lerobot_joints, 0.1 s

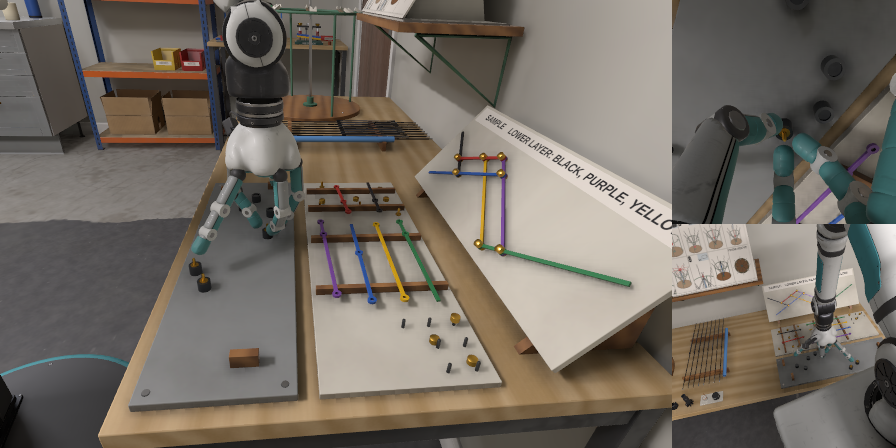R joints 10 51 114 0 14 25, 495 -74 29, 0 0 -100, 82 -57 0, 16, tips 0 -16 147, 111 -36 130, 9 12 146, -10 13 146, -113 -37 129. Torso joints 734. Camera 425 -589 320, 29 82 -49, 95 -31 4
{"j1.pos": 9.7, "j2.pos": 51.3, "j3.pos": 114.2, "j4.pos": 0.2, "j5.pos": 14.3, "j6.pos": 25.0, "grip.pos": 10, "thumb_x.pos": 0.0, "thumb_y.pos": -15.8, "thumb_z.pos": 146.6, "index_x.pos": 111.4, "index_y.pos": -36.1, "index_z.pos": 130.3, "middle_x.pos": 9.1, "middle_y.pos": 12.5, "middle_z.pos": 146.2, "ring_x.pos": -9.7, "ring_y.pos": 13.0, "ring_z.pos": 146.3, "little_x.pos": -113.3, "little_y.pos": -36.9, "little_z.pos": 128.7, "t1.pos": 733.8}

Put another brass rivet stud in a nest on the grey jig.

{"j1.pos": 9.7, "j2.pos": 50.1, "j3.pos": 114.5, "j4.pos": 0.2, "j5.pos": 15.1, "j6.pos": 25.0, "grip.pos": 8, "thumb_x.pos": 0.0, "thumb_y.pos": -13.4, "thumb_z.pos": 145.9, "index_x.pos": 112.3, "index_y.pos": -36.2, "index_z.pos": 129.4, "middle_x.pos": 7.7, "middle_y.pos": 11.1, "middle_z.pos": 145.2, "ring_x.pos": -8.5, "ring_y.pos": 12.2, "ring_z.pos": 145.6, "little_x.pos": -112.5, "little_y.pos": -36.5, "little_z.pos": 129.3, "t1.pos": 733.8}
